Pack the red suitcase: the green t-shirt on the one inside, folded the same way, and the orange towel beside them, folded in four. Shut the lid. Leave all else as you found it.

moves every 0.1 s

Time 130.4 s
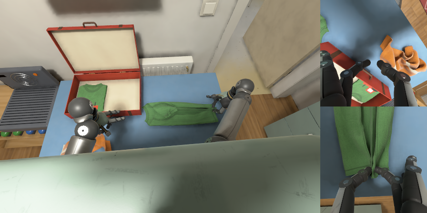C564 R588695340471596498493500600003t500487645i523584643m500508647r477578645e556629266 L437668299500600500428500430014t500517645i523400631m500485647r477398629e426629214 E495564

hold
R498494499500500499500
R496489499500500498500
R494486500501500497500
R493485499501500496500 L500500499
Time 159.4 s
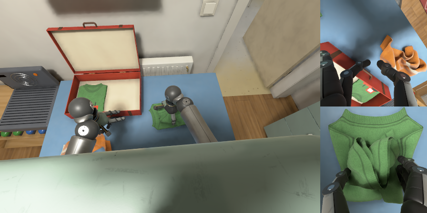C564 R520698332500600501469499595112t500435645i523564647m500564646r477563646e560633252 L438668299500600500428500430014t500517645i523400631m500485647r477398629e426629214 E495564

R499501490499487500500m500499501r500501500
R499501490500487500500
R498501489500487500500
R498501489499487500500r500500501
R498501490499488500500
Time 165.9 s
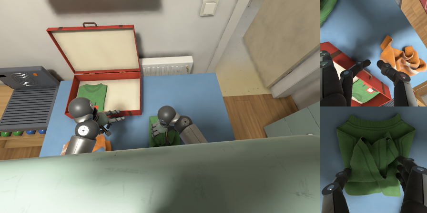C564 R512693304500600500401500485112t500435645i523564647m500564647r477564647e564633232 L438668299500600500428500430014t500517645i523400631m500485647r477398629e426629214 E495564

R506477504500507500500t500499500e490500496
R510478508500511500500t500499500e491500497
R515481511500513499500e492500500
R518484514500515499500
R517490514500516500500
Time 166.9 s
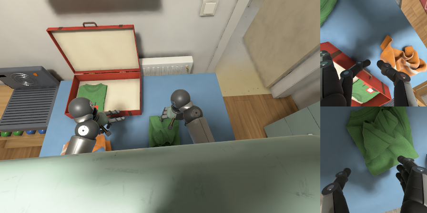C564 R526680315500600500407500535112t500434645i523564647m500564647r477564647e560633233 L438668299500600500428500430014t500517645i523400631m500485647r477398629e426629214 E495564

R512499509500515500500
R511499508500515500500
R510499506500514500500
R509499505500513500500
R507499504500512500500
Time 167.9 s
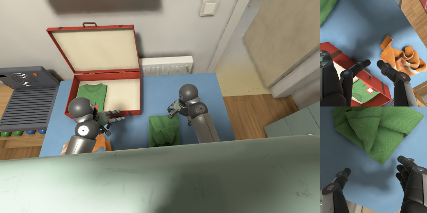C564 R533679321500600500430500572112t500434645i523564647m500564647r477564647e561633236 L438668299500600500428500430014t500517645i523400631m500485647r477398629e426629214 E495564

hold
Ri500502500r500502500
Rt500497501i500510498m500503500r500509498
Rt500494501i500526491m500506500r500524492
Ri500528489m500508500r500531487
Rt500494500i500526486m500507500r500525488
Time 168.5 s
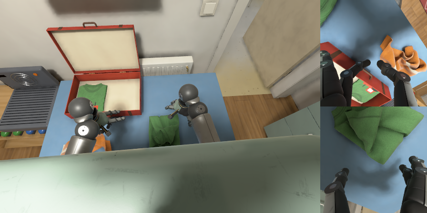C564 R533679321500600500430500571126t500429646i523590638m500572647r477591638e561633236 L438668299500600500428500430014t500517645i523400631m500485647r477398629e426629214 E495564

Rt500495499i500516489r500514491
Ri500509493m500501500r500508494
hold
hold
R502500500500504500500t500504500m500497500 L503500500t500503500m500496500
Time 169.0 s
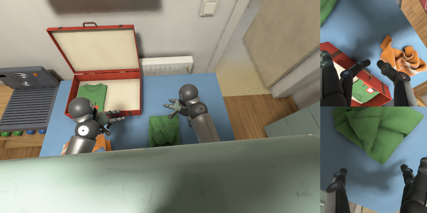C564 R534679321500600500430500572126t500424645i523603629m500574647r477602630e561633236 L438668299500600500428500430014t500517645i523400631m500485647r477398629e426629214 E495564

R502500500500507500500t500508500m500493499 L505500500t500507500m500493500
R502500500500508500500t500510500m500490499 L507500501t500510500m500490500
R502500500500508500500t500511500m500490500 L507500501t500510500m500491500
R502500500499509500500t500510500m500490500 L508501501
R501500501499510501500t500508500m500490500 L509501501500501500500
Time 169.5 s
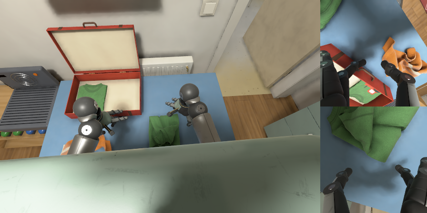C564 R534680322500600499443500582102t500439645i523603629m500559647r477602630e562633237 L441669300500600500428500430036t500528645i523400631m500474647r477398629e426630215 E495564

R501500501500510501500t500506500m500489500 L511501502
R501501500500510500500t500506500m500489500 L511502502
R501501500500511500500t500506500m500488500 L512502502
R501501500500512500500t500507500m500488500 L513502503
R501501500500512500500t500508500m500488500 L514502504500501500500
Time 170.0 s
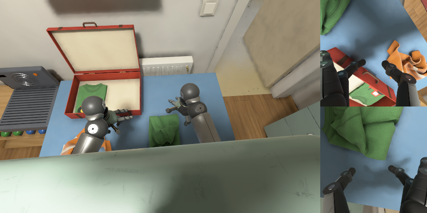C564 R535680322499600499461500592077t500447645i523603629m500542647r477602630e563633237 L448670302500600500428500431038t500529645i523400631m500473647r477398629e427630218 E495564

R501501500500513501500t500509500m500489500 L515503504e501501509
R501501500500514501500t500509500m500488500 L517503504500501499500e502502509
R500501500500515501500t500509499m500495500 L518503504
R500502501500515501500t500509500m500495500 L520504504499500499500
R499502501500516501500t500509500m500496500 L522504506499500499500
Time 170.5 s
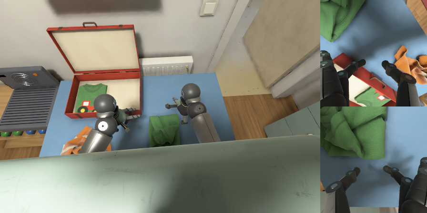C564 R535681323497600500488500599054t500459645i523603629m500530647r477602630e563633237 L457672304501600498427500432038t500529645i523400631m500473647r477398629e428631223 E495564

R499502501500517501500t500510500 L523505507499501498500
R500502501500517501500t500511500 L523505507499501498500
R500503500500516501500t500502499m500495499 L523505507499500499500
R499503500500516501500t500506498i500496503m500489497r500497502 L523506507499500499500
R498503499500516501500t500503500i500500499m500501500r500500499 L523506509499501499500
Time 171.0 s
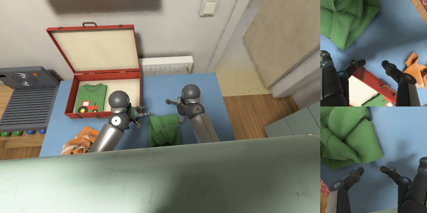C564 R534683324495600501519500598035t500469644i523600631m500521645r477600631e563633237 L470676309503600496426500432038t500529645i523400631m500473647r477398629e435633229 E495564

R498503500501516501500t500503500i500501500m500499500r500501499 L524506510499501499500
R498503500501515501500t500502501m500506502 L524507511
R497503500501515501500 L525508511500501499500
R496504500501515501500t500501500m500503500 L524507511499501498500
R496504500500514501500m500501500 L523507512
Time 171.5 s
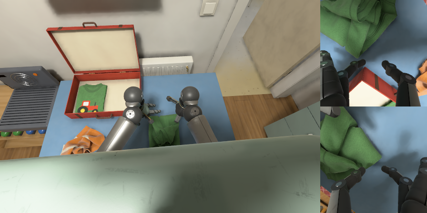C564 R532685324493600504546500589038t500471645i523602629m500527647r477603629e563633237 L483680315505600494425500434038t500529645i523400631m500473647r477398629e444633237 E495564

R496503499500514501500 L519508510
R496503500501514501500 L516508509500500499500
R497504499501511500500 L512507507
R497503499501508500500 L509506505500501499500
R497502500501506500500 L507506505
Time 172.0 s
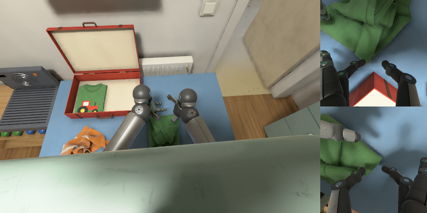C564 R530687324493600506564500577038t500471645i523602629m500527647r477603629e564633237 L490684320506600493425500434038t500529645i523400631m500473647r477398629e451632242 E495564

R497503500501506500500 L506506505500500499500
R496503500501505500500 L506506504
R496502499501505500500 L505506503501500499500
R497502499501504500500 L503506502501500499500
R498502499501504499500 L503505501
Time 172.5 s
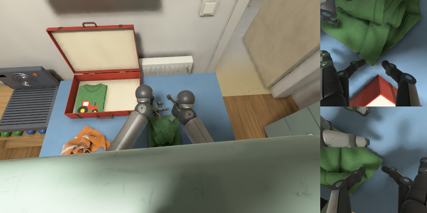C564 R529689325494599508570498571038t500471645i523602629m500527647r477603629e564633237 L493688322508599493425501434038t500529645i523400631m500473647r477398629e455632243 E495564

R497502499500504499500 L503504502500500499500
R498502500500504500500 L502504502
R498502500501504500500 L501504501
R498501499501503500500 L500504500
R498500499
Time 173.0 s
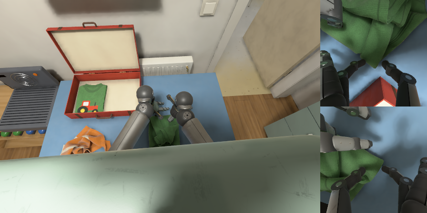C564 R528690325495599509575498566038t500471645i523602629m500527647r477603629e565633238 L494690323508599493425502434038t500529645i523400631m500473647r477398629e458632244 E495564

L500500499
hold
hold
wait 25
Le503500495
hold
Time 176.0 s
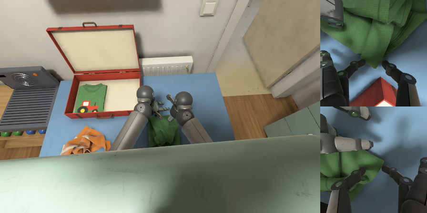C564 R527691325495599509575498566038t500471645i523602629m500527647r477603629e565633238 L494691323508599493425502434038t500529645i523400631m500473647r477398629e458632243 E495564

R500500500 L500500499
R499502500 L500502500
R499504501 L500505501
R499505502 L501506502
R499506502 L501506502
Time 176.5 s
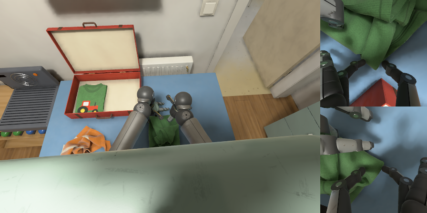C564 R527693326495599509575498566038t500471645i523602629m500527647r477603629e564633238 L494693324508599493425502434038t500529645i523400631m500473647r477398629e459632243 E495564

R498507502 L501506501
R499507501 L501507500
R500507500 L500508500
R500507499 L500507500
R499507499 L500506500
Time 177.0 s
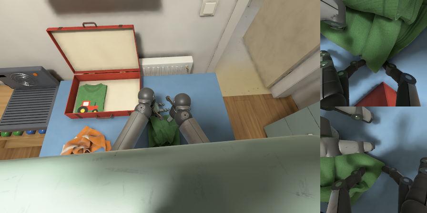C564 R527697326495599509575498566038t500472645i523602629m500527647r477603629e561633238 L494697325508599493425502434038t500529645i523400631m500473647r477398629e460631243 E495564

R499506500 L500506500
R500505500 L499505500
R501505499 L499504499
Rt500499501
hold
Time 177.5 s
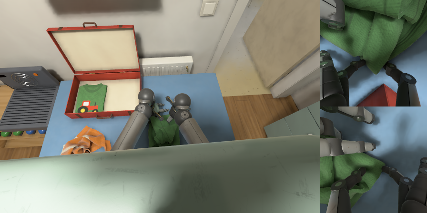C564 R527698327494599509575498566037t500472644i523602629m500527647r477603629e559633238 L494699325508599494425502434038t500529645i523400631m500473646r477398629e461631244 E495564

hold
Rt500498502
Lm500499501
Rt500500501m500498500 Lt500498500i500498498m500501501
R500505499t500504501m500495500 Lt500495500m500504500
Rt500505500m500495500 Lm500505500
Rm500495500 Lt500495500m500505500
Rt500499500m500494500 Lt500495500m500505500
